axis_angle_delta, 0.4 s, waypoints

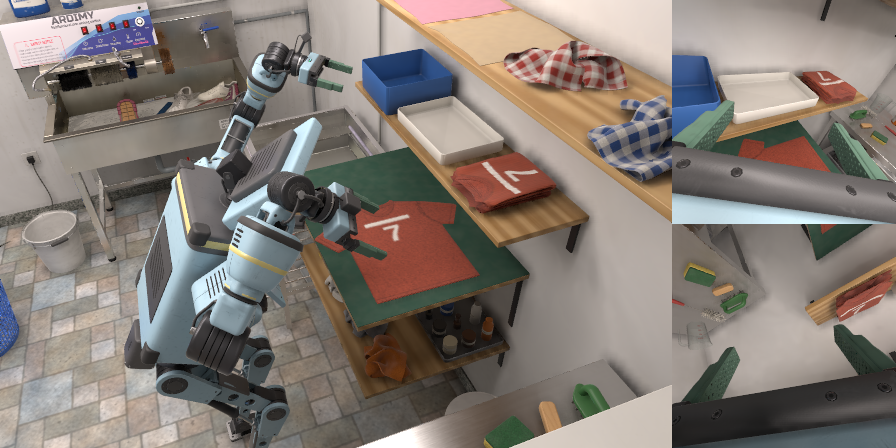R 356 -422 1371, 77 -7 -64, 25 95 20, 110. L 512 217 1398, 81 -53 -24, -54 -84 -1, 110. Base. Camera 45 -1214 2092, 21 74 -64, 95 -32 -5

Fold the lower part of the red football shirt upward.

right position: 2.4 -2.6 -5.4; rotation: 0.84 -0.06 0.53 14.0
left position: 0.0 0.0 -0.1
base: 0.0 0.0 0.0
